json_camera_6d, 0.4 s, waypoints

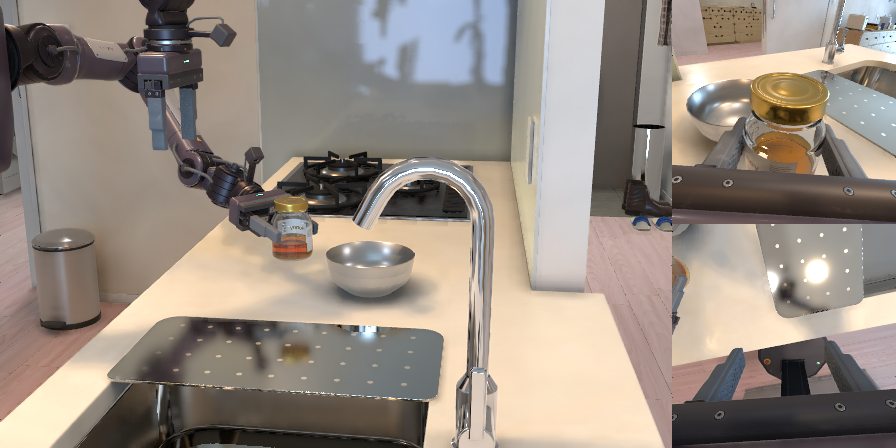R -232 -126 1237, 1 96 27, -28 26 -92, 80. L -72 12 1475, 63 40 -67, -77 18 -61, 68. Camera 495, -1 -96 -26
{"right": {"position": [-0.232, -0.126, 1.237], "rotation": [0.959, 0.070, -0.273, -0.282, 0.259, -0.924], "gripper": 0.080}, "left": {"position": [-0.072, 0.012, 1.475], "rotation": [0.121, -0.900, -0.418, -0.770, 0.181, -0.612], "gripper": 0.068}}

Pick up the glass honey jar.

{"right": {"position": [-0.212, -0.062, 1.242], "rotation": [0.980, 0.046, -0.194, -0.199, 0.265, -0.943], "gripper": 0.080}, "left": {"position": [-0.150, 0.046, 1.351], "rotation": [0.109, -0.901, -0.420, -0.821, 0.156, -0.549], "gripper": 0.045}}
